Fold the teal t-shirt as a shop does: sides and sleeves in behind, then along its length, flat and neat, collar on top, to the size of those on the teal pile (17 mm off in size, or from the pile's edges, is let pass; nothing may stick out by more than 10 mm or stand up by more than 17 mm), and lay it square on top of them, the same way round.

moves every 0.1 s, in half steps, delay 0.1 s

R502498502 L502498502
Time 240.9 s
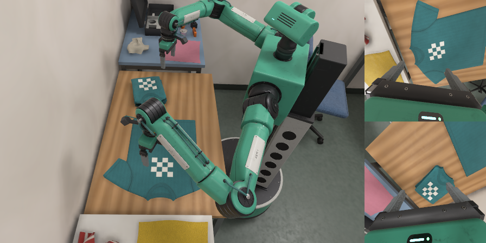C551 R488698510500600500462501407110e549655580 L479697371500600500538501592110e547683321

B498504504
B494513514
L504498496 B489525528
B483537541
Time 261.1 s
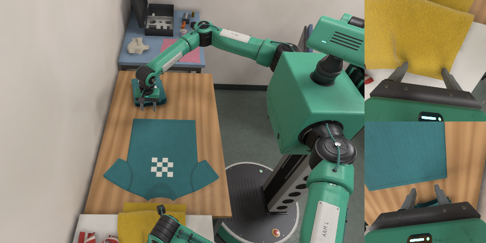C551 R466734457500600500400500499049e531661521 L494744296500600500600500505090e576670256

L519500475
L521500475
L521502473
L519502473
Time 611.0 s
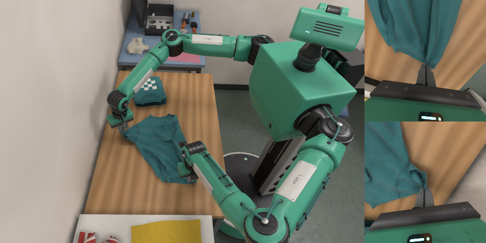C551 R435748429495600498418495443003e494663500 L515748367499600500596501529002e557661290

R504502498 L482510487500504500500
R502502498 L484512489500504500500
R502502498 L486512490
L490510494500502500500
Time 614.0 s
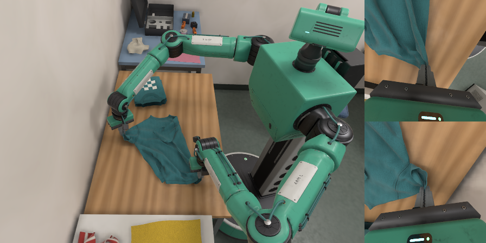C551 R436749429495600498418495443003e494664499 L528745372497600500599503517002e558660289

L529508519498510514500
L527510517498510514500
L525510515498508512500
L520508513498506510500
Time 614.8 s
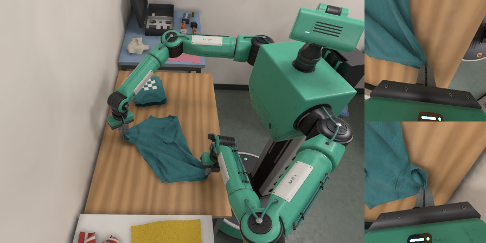C551 R436749429495600498418495443003e494664499 L535749377483598498598517508002e556665291

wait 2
L498494500
L496488498500498500500
L490482494500496498500
L486480494500496496500
L484478493500496496500e502476496
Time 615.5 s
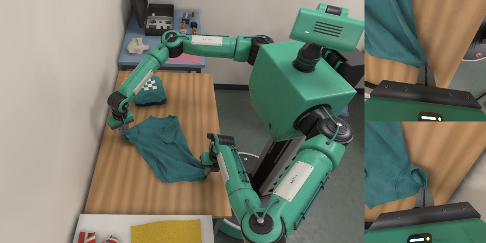C551 R436749429495600498418495443003e494664499 L534747376483599498598517509002e556663291

L482478493500494496500
L480476493502494494500
L480480493502494492500
L480480491502494490500
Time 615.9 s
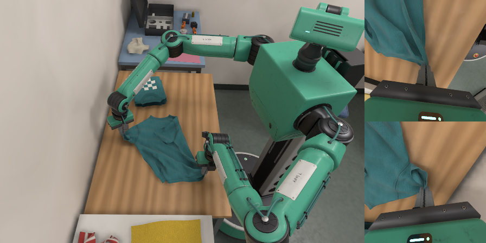C551 R436749429495600498418495443003e494664499 L530742375487599498598513513002e557659290

L478480491502494488500
L476482491502494488500
L476488491502494488500
L478496491502494488500
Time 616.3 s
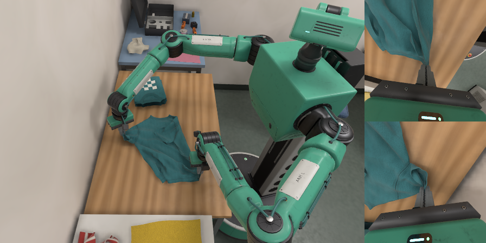C551 R436749429495600498418495443003e494664499 L526739373494600499598506517002e557656290

L478502491502494490500
L478508493502494492500
L476514491502494494500
L478520491502494492500
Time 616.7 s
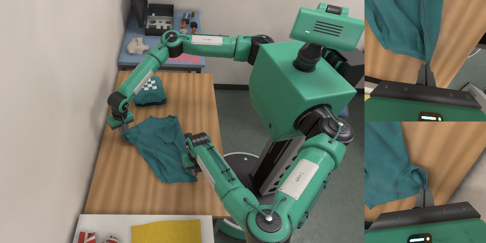C551 R436749429495600498418495443003e494664499 L520739371503600501598497522002e557657291

L478522491502496492500
L480520493502496494500
L480520495502498496500
L482520495500498496500e488506510
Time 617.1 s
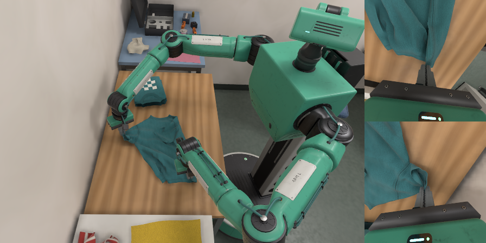C551 R436749429495600498418495443003e494664499 L515743369508600502596491525002e555660292

L482522495500498496500
L482520495500498496500
L486520494502498496500
L490516496
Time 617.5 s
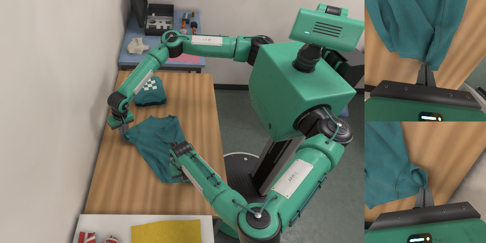C551 R436749429495600498418495443003e494664499 L511748367512599503596488526002e553662294

L494512498500500498500
L498506500
hold
hold
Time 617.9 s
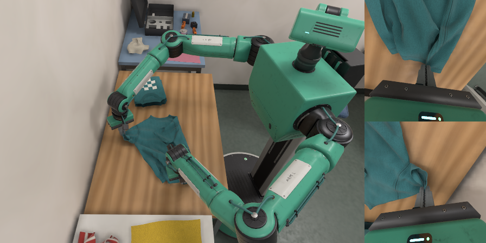C551 R436749429495600498418495443003e494664499 L509751367513599503595486526002e552664295

hold
L504498494500500504500
L506500490498500508500
L508502486498502510500
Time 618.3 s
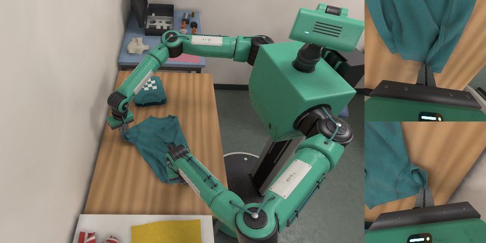C551 R435749429495600498418495443003e494664499 L509751366511599503596488526002e553664294

L507504484496502512500
L504508488496502514500
L502510496496502514510
L498508500
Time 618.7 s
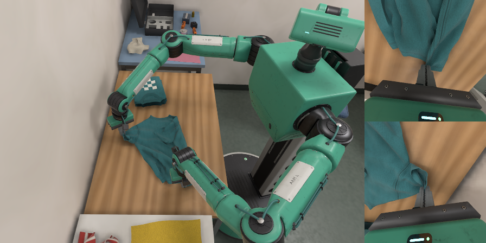C551 R436749429495600498418495443003e494664499 L510753363502600501597498525002e556664292

L496504498500500504517
L494502498
L494500498500500500507
L492498498
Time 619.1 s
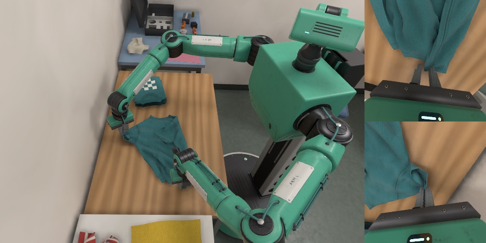C551 R436749429495600498418495443003e494664499 L508754363500600500597500525026e556665291

L492496498500500500504
L496496498
L498494500
L498486500498496500500
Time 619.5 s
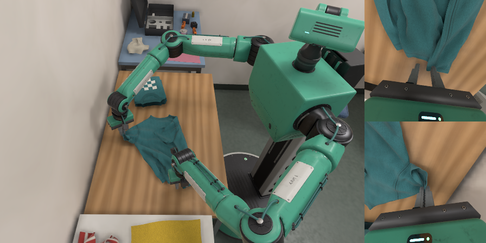C551 R436749429495600498418495443003e494664499 L507754363500600500597500525030e556665292

L498478500498492500500
L496472502500484500500
L492468502500476500500e498482500
L484466505500468500500e492482506
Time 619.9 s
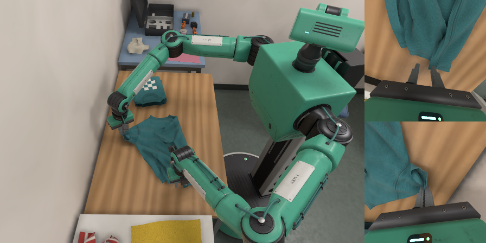C551 R436749429495600498418495443003e494664499 L506749363500600500594500533030e556663292

L478466509500464500500e488486510
L474474511500462500500e484492515
L474484511500462500500
L474490511500462500500
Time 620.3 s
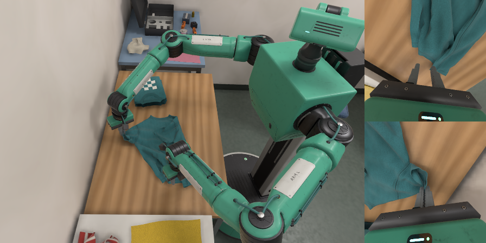C551 R436749429495600498418495443003e494664499 L501743364500600500583500556030e554659293

L476492511500462500500
L476494511498462500500
L476496509498462502500
L474496509500464502500
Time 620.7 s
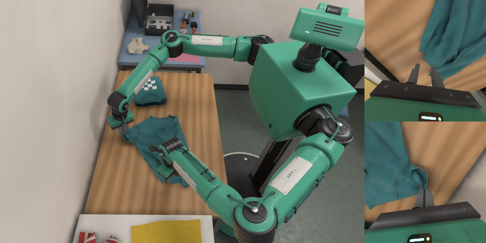C551 R436749429495600498418495443003e494664499 L495742366500600500564500577030e551660297

L478496509500466500500
L482498509500472500500
L488498506500480502500
L494498502
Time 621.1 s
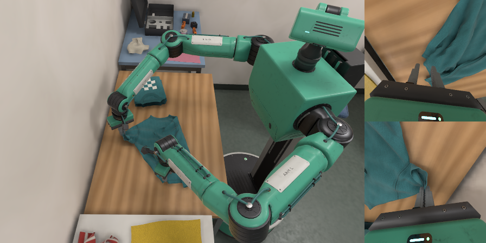C551 R436749429495600498418495443003e494664499 L491742368500600500545500589030e548661300

hold
L502498500500500500500
hold
L500498502500502500500e496496504
L492504504502516498500e488500514
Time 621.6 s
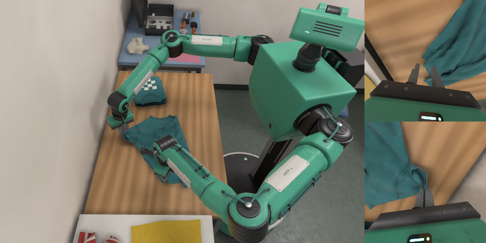C551 R436749429495600498418495443003e494664499 L490742368500600500543500590030e548661300

L484510507504530498497
L482516509506538496500
L484522507506538496500
L486520506506530496500
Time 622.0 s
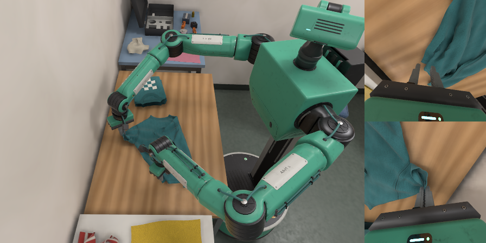C551 R436749429495600498418495443003e494663499 L487745369503600503561496579027e546662302

L490524504504522498500
L496530502504512500500
L500534500
R502498500 L504530500500500500500
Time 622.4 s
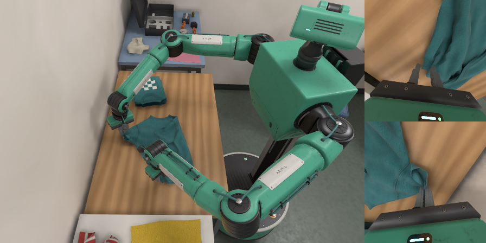C551 R436749429495600498418495443003e494663499 L485751370505600505571493570027e545667305

L502522502498500500496
L502510502
L506502504500500500494
L508498504
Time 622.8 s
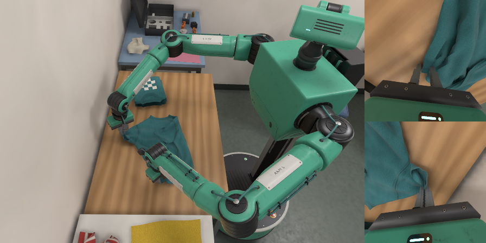C551 R435749429495600498418495443003e494663499 L485755370505600504571493570018e544670306

L506498504500500500492
L506498504
L506498506500500500497
L508498506
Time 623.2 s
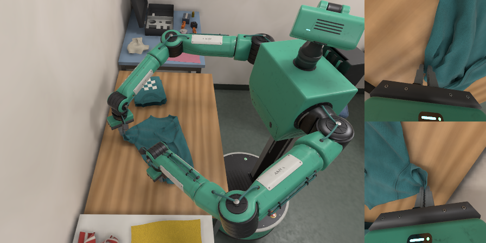C551 R435749429495600498418495443003e494663499 L486755371505600505571493570005e544670306

L508498506500500500495
hold
L504498502
Le496494502
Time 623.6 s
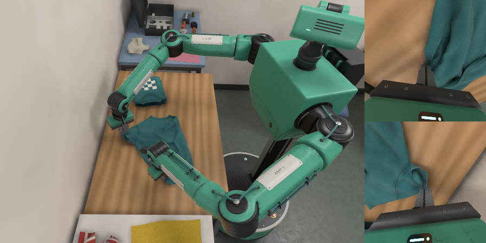C551 R436749429495600498418495443003e494663499 L487755372505600505571493570002e544670306

hold
L498492498502502500500
L494486494504504498500
L488482486506508496500
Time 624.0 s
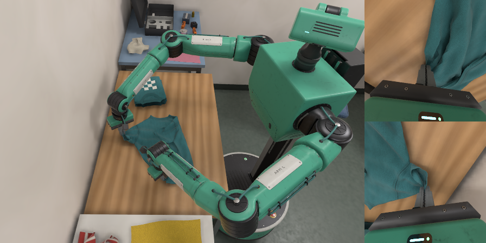C551 R435749429495600498418495443003e494664499 L487754372505600505572493569002e544668305

L483482485506510496500
L486488490504508498500
L496494496
hold
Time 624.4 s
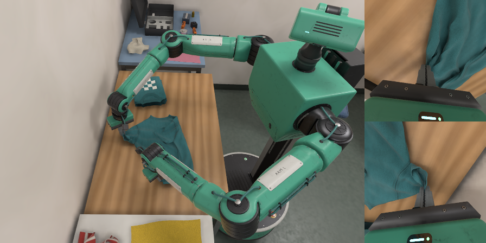C551 R435749429495600498418495443003e494664499 L484751369508599509575488565002e544668305

hold
hold
hold
L500492500500502500500
L500484500
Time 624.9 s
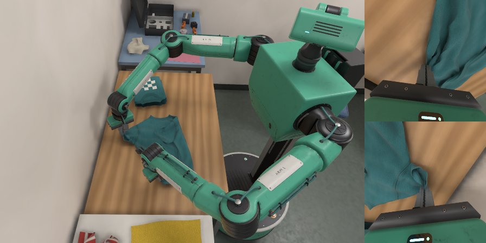C551 R435749429495600498418495443003e494664499 L484751369508599508575488565002e544668305

L500476500498504502500
L500470498498506502500
L498466496496506502500
L498464496496506500500
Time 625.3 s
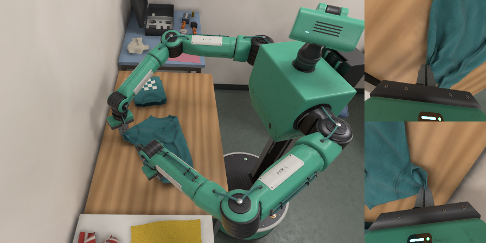C551 R435749429495600498418495443003e494664499 L483746369508599507578490562002e544666305

L498464496498508500500
L496462496498510502500
Re500504492 L494460492498512502500e498476502
L492460492500512500500
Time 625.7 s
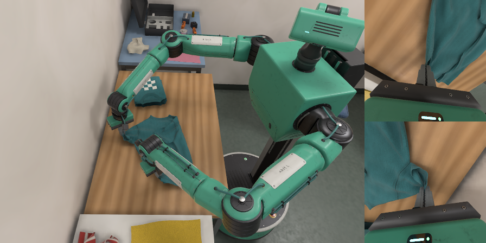C551 R435749429495600498418495443003e494664499 L482739368507600505581492558002e544662304

L488464490500512500500
L488472488500514500500
L486484486502514498500
L483498485504514496500
